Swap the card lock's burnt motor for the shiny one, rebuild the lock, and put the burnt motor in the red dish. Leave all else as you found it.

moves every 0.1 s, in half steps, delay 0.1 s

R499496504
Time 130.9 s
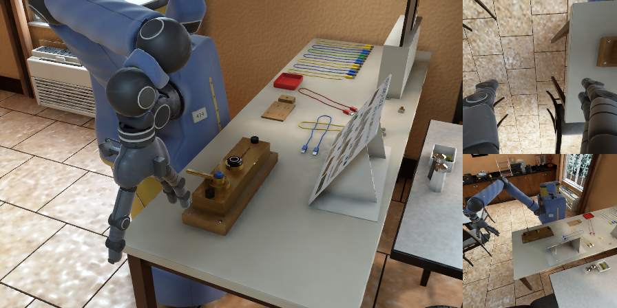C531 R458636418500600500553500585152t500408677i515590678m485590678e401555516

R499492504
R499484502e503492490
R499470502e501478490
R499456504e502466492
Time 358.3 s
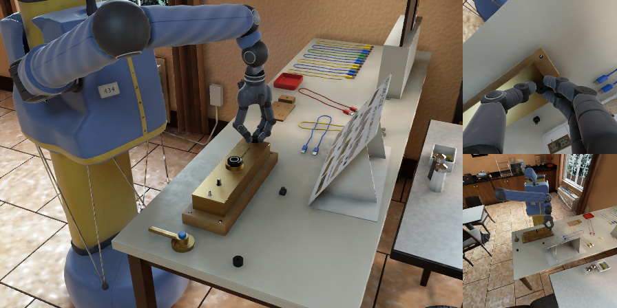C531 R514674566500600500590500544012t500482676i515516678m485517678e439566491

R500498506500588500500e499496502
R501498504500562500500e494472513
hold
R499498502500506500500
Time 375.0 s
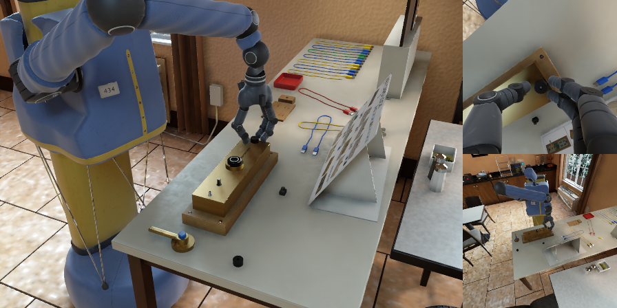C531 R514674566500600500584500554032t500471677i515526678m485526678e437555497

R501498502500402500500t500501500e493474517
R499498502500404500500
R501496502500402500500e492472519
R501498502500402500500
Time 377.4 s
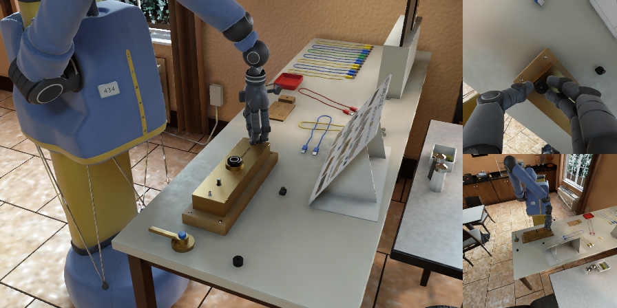C531 R515674567500600500539500408021t500477677i515522678m485520678e428518540

R498498501500422500500t500505500i500495500m500499500
R499498502500462500500t500499500i500498500e503500503
R501498502500494500500t500503498i500497498m500496498e504510478
R501498502500508500500t500506497i500495498m500492497e505514468
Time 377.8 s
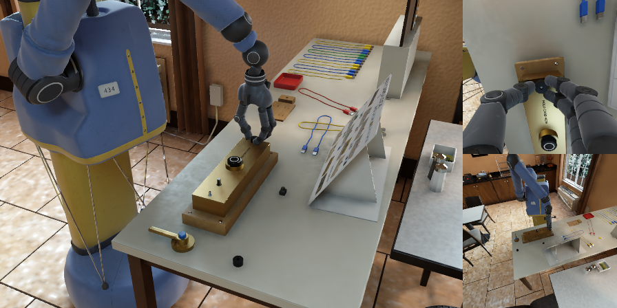C531 R514674567500600500581500442016t500480677i515518679m485518679e427516547

R501498502500532500500t500508497e505516462
R501496504500570500500t500509497i500495498m500493498
R501496504500596500500t500507498i500497499m500495499
R501496502498604499500t500507498m500494498
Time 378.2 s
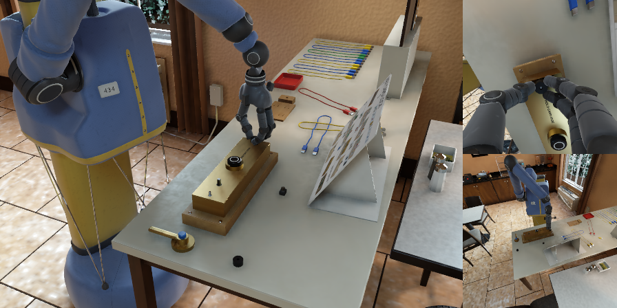C531 R514674567500600500564500423013t500481676i515517678m485517678e428519539

R501498502498602499500t500508497i500495498m500492497e508524461
R501498502498602499500
R501496502498604499500
R501498502500602500500t500509497e511530457
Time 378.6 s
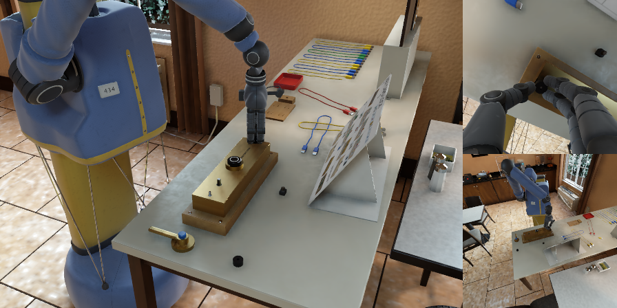C531 R515674567500600500491500400013t500481676i515517678m485516678e429524529

R501496502500602500500
R501496502498604499500
R500496500498602499500e509530463
R499496502500602500500
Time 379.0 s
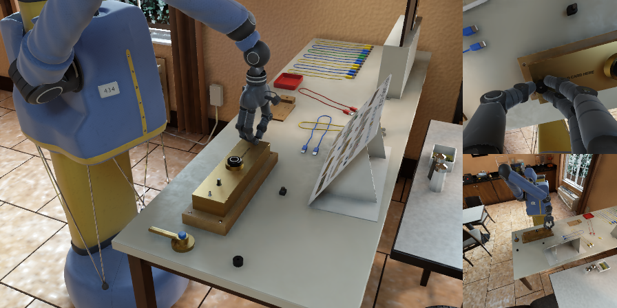C531 R515674567500600500431500428013t500481677i515517678m485516678e431531520

R499498502500602500500e510532467
R500498500500598500500
R499496502498598499500
R498496501498600501500e511532472
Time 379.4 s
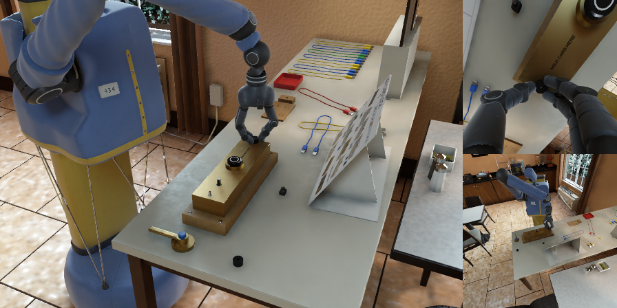C531 R515674567500600500400500504013t500481677i515517678m485516678e432537512

R498498501499600502500
R498496501500598500500e510530474
R498496501500598500500
R497496503498596499500
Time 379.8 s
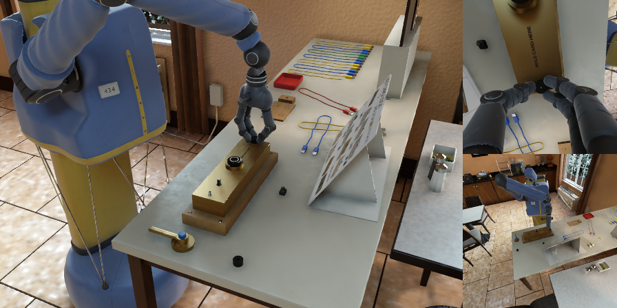C531 R515674566500600500430500571013t500481677i515516678m485516678e434544505

R497496503498600499500e508530480
R497496503500598500500
R499496504500590500500e507526483
R499496504500584500500e505508497
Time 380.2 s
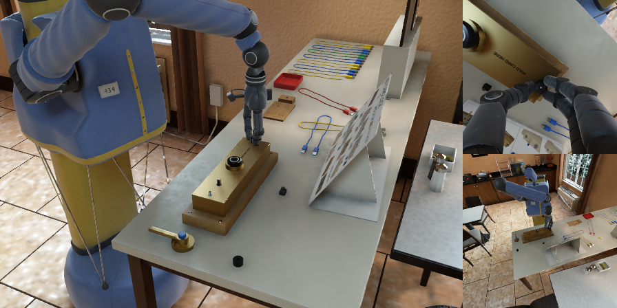C531 R515674566500600500496500600013t500481677i515516678m485516678e435550500

R498496506500590500500
R498496506500594500500e507524485
R499496504500598500500
R498496506500598500500e509528484
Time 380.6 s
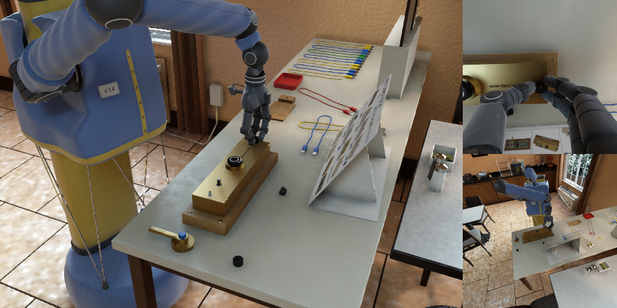C531 R514675566500600500559500581013t500481677i515516677m485516678e436553498

R498496506500598500500
R499496504500598500500e508528486
R501496504500598500500
R501496504500580500500
